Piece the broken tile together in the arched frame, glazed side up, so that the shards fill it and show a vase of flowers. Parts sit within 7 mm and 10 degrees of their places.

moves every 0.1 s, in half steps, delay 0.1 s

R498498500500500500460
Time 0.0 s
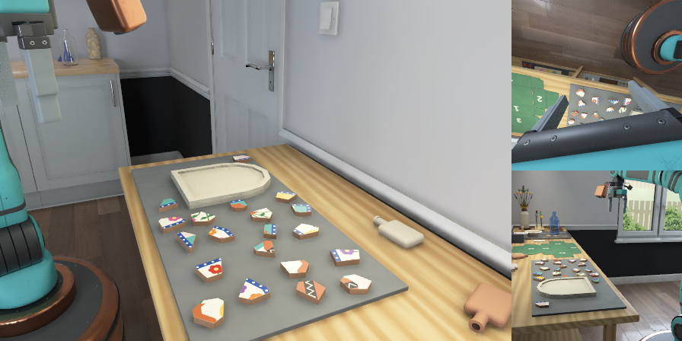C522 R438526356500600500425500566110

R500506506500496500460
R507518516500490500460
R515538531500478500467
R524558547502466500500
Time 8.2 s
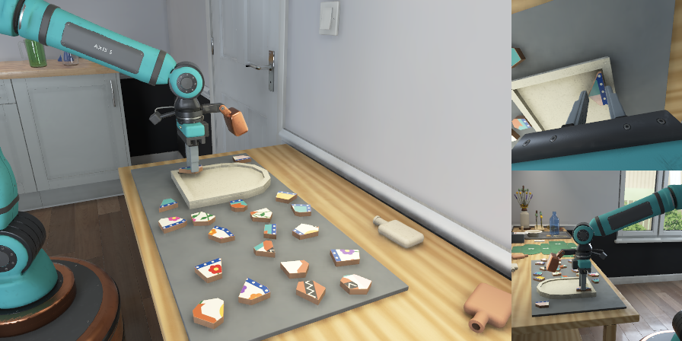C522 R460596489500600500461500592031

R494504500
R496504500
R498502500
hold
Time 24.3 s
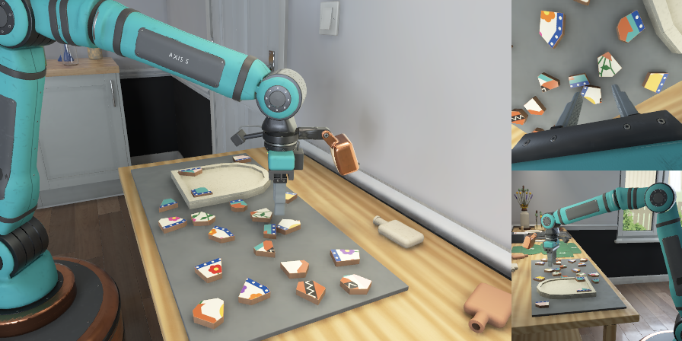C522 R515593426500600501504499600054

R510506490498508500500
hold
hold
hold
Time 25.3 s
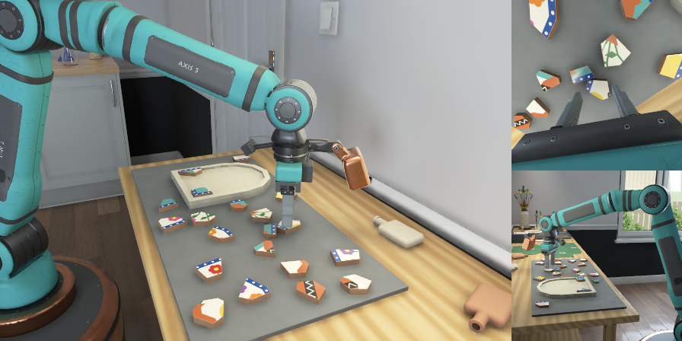C522 R519598423500600500512500599054

R498518500
R498510500502498498500
R498504500
R498500500500500498487
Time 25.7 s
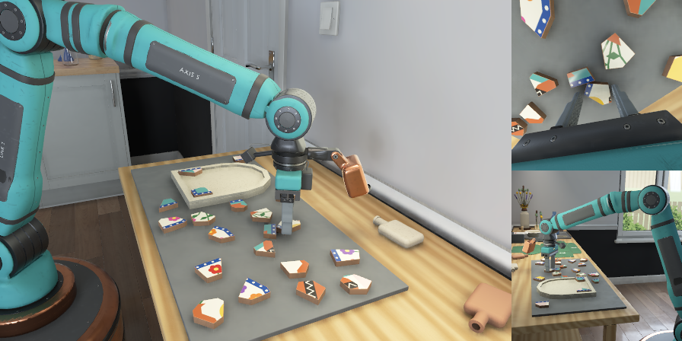C522 R519601423500600500511500599054

hold
R498498500
R498498500500500500500
R498496500
R498486500
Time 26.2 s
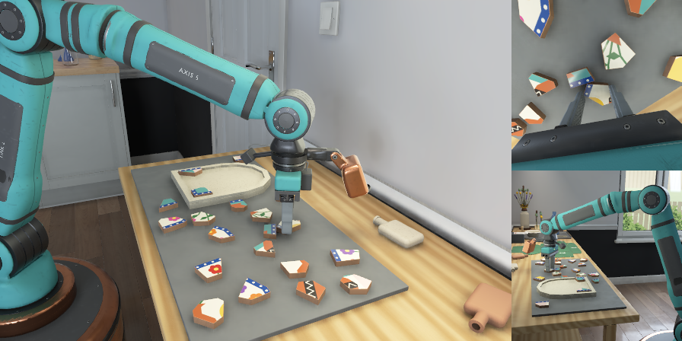C522 R519601423500600500512500599045

R498474500
R498466500
R496466500500498500500
R488464507500494500500
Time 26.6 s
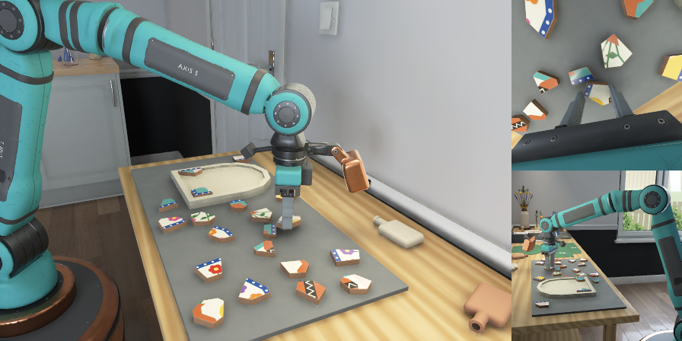C522 R519598423500600500511500599045

R479462517500486500500
R459462534500474500500
R444466550500460500500
R423474569500444500500
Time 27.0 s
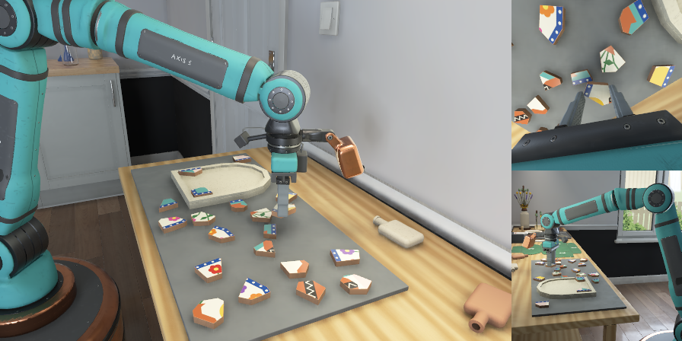C522 R515593427500600500502500600045

R408480584500432500500
R398488593502424500500
R394494597502422500500
R394500597502422500500
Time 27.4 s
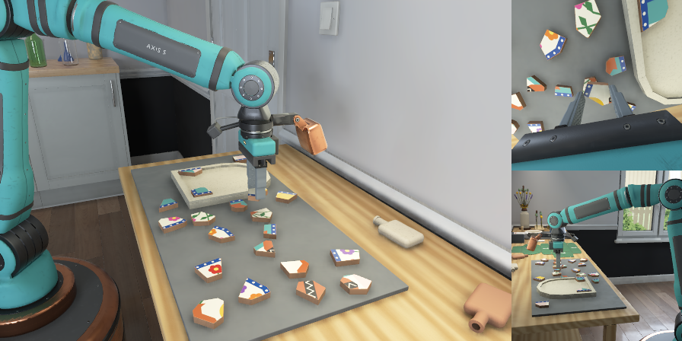C522 R500590440500600500464500593045

R394504597500424500500
R406508586500432500500
R421512572502444500500
R444514550502460502500
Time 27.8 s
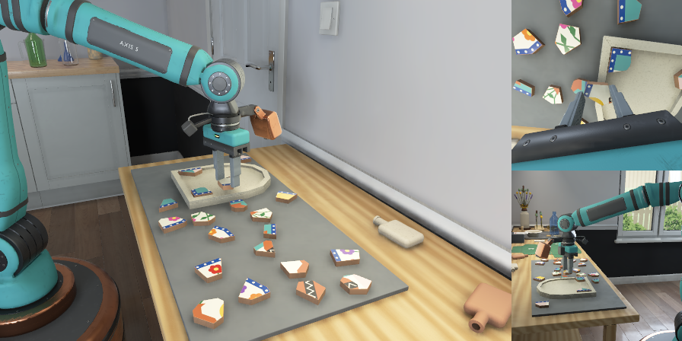C522 R484591456501600499428501570045

R461514534502474502500
R479510519500486502500
R488504509500492500500
hold
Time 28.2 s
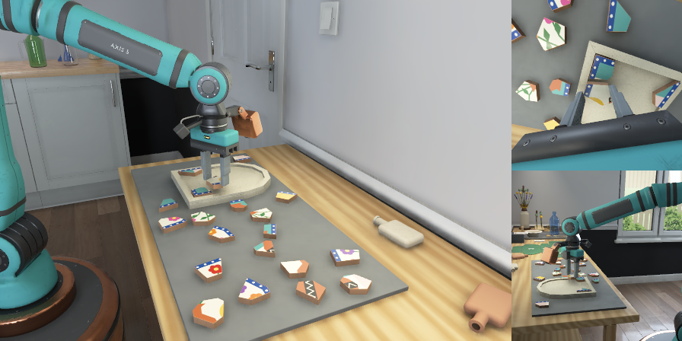C522 R478593461500600500419500558045

hold
hold
R498498500
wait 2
R498502500500502500500
R498506500
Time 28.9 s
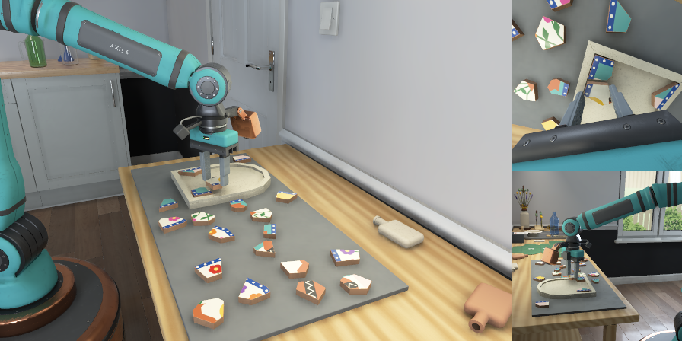C522 R478594462500600500418500557045

R498510500
R498512500
R498512498
R498512498
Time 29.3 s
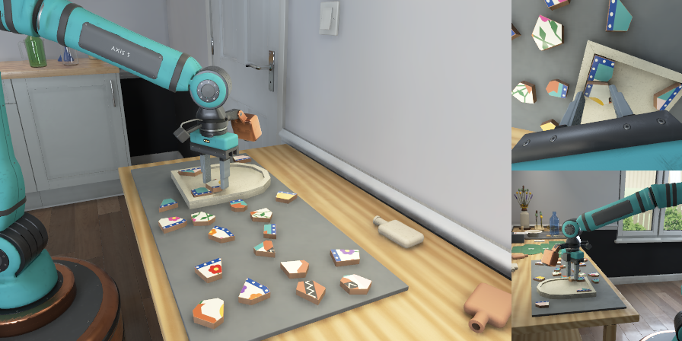C522 R478596462500600500418500558045

R498510498
R498506500
hold
R498500500
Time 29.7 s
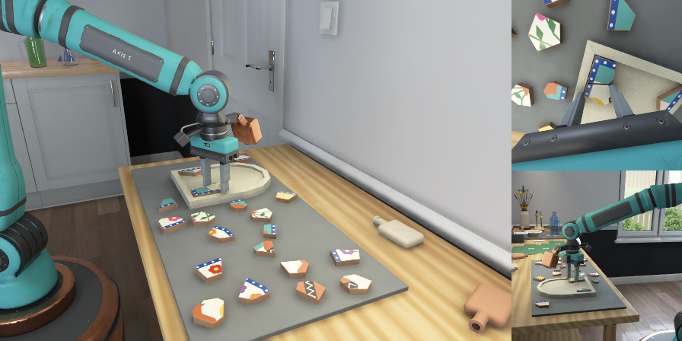C522 R478598461500600500418500558045

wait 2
R496498500500500500510
R496498500500500500505
hold
R498498500
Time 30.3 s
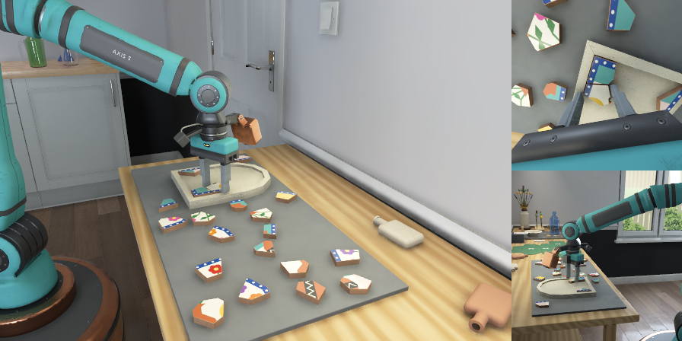C522 R478598462500600500418500558050

R498494500
R498488500
R502480498500504498500
R510474498500512498500
R526470497500526500500
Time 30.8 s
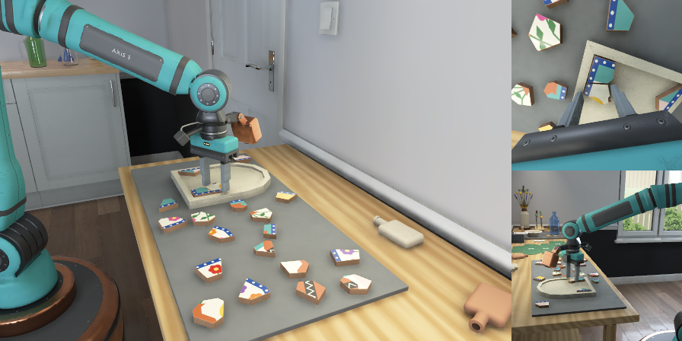C522 R478597462500600500419500558050

R544472496500542500500
R564478495500560500497
R584482494500576500500
R596490492500588500500
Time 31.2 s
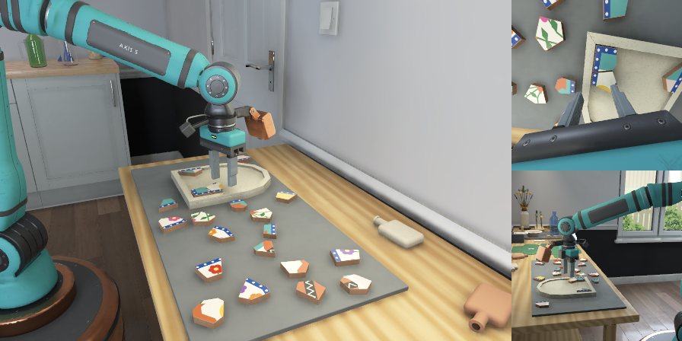C522 R484593461500600500432500574047

R602494492500594500500
R604498491500596500500
R604500491500596500500
R596506492500590500500
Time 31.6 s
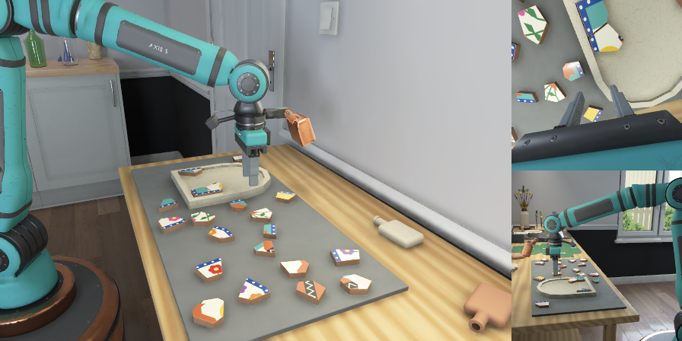C522 R501592460500600501478499598047

R584512492500578498500
R564516495498560498500
R544516498498542498500
R524512499500526500500
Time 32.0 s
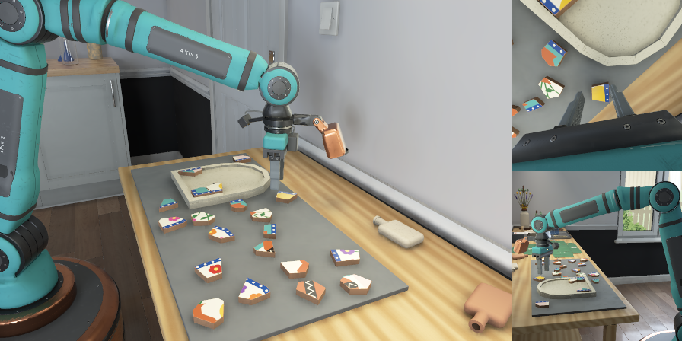C522 R516594458500600501525499597047

R512506499
hold
hold
hold
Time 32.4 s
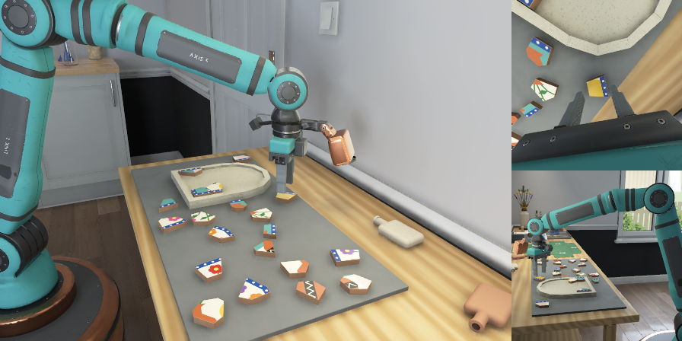C522 R520596458500600501536499593047

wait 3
R498510500
R498520500
R498526500
R498524500
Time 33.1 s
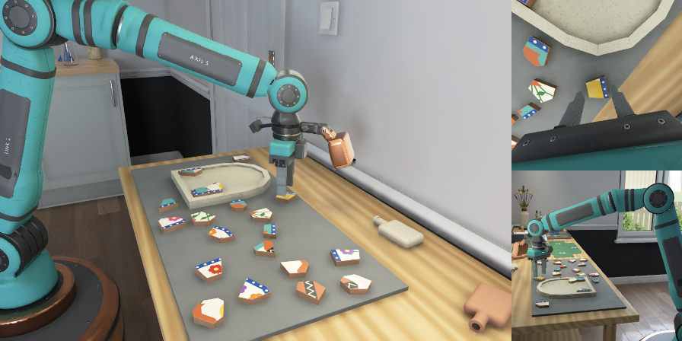C522 R520598458500600501536499593047

R498518500498500498500
R498512500
hold
R498500498500500500486
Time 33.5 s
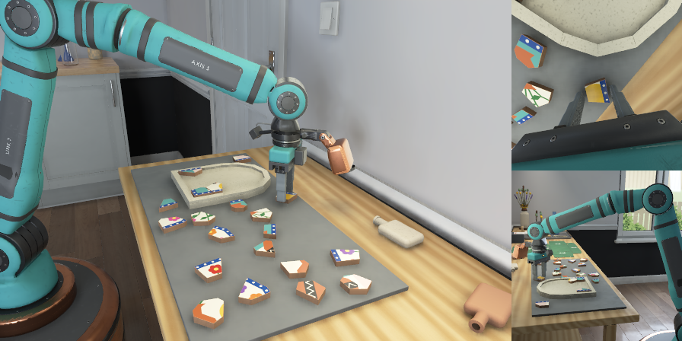C522 R520601458500600500536500593047

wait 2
R498498500
R498496500
R498488500
R496476500500502500500
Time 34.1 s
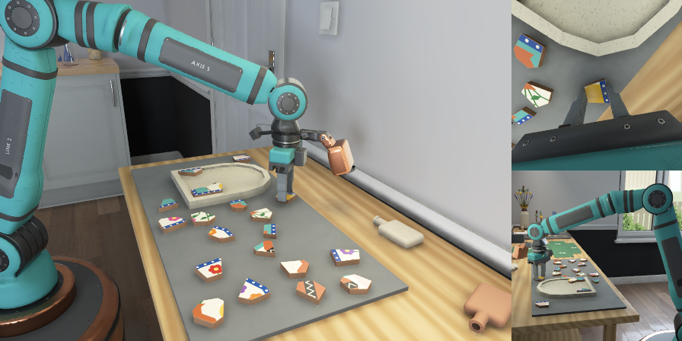C522 R520602458500600500536500593038

R492460500500508500500
R488450503500518500500
R480448503500536500500
R470454505500554500500
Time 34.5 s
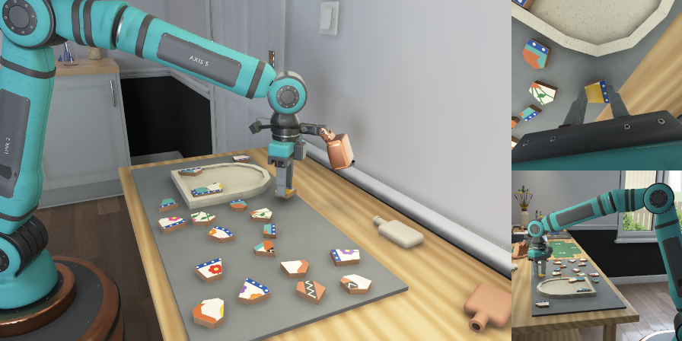C522 R519597458500600500540500592038

R460466508500576500500
R452478508500590500500
R448486510500600500500
R446492508500604500500
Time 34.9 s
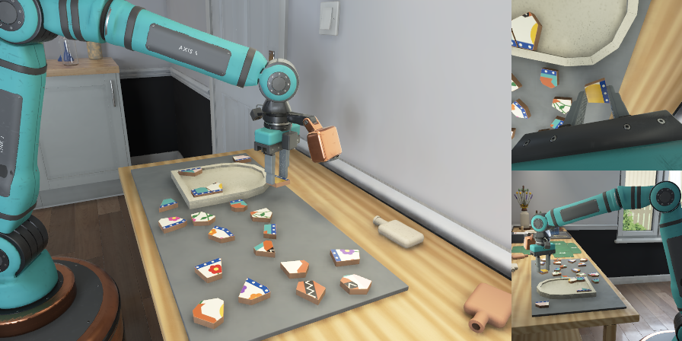C522 R514591459500600500571500570038

R446496510500606500500
R446498510500606500500
R444498510500606502500
R444496510500606502500
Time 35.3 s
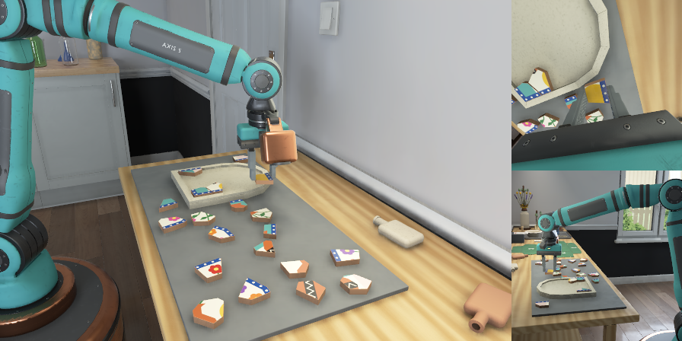C522 R505590461501600500599499517038

R446496510500606502500
R446496510500606500500
R446500510500606500500
R446502508500602500500
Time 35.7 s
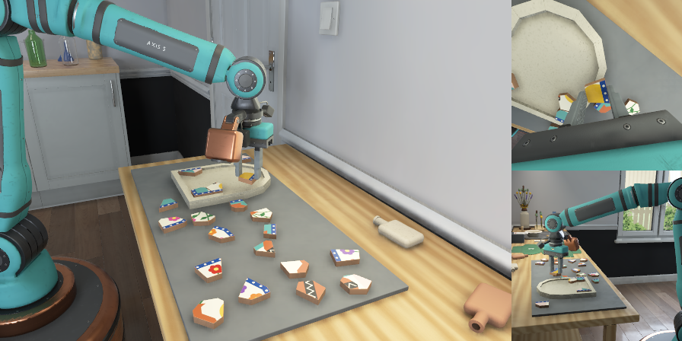C522 R497590463500600500590500457038

R452506508502592500500
R460510506502576502500
R470512505502556502500
R480514503500536502500
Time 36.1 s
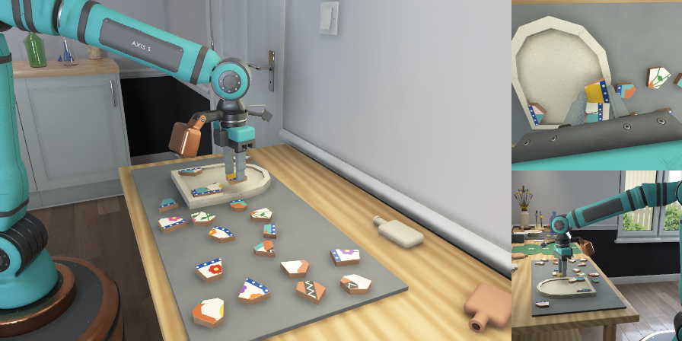C522 R489592464501600500555500416038

R488508503500520500500
hold
hold
hold
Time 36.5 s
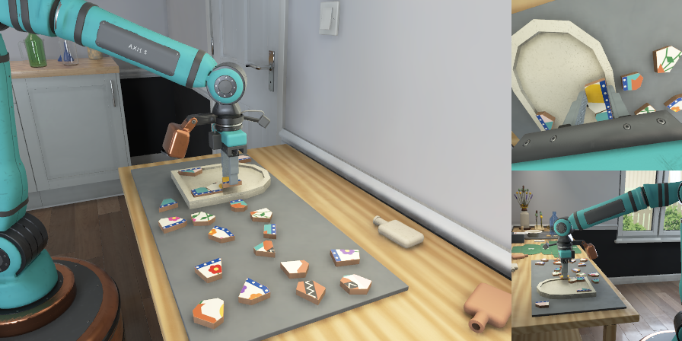C522 R486594465500600500540500408038

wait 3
R498502500
R498506500
R498510500500502500500
R498512498
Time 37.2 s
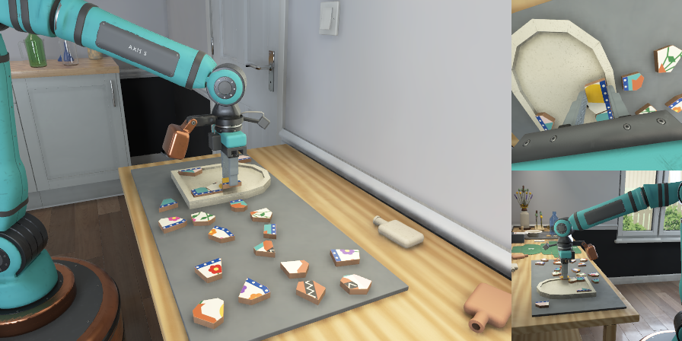C522 R486595465500600500540500408038

R498512498
R498512498
R498510500
R498506500
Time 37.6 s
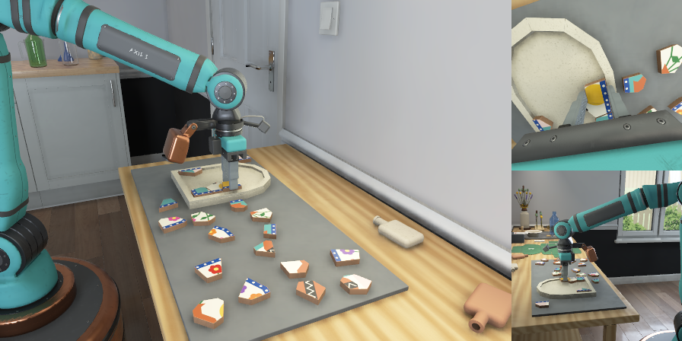C522 R486597464500600500539500408038

hold
hold
hold
R498498500500500500510
R498498500500500500505
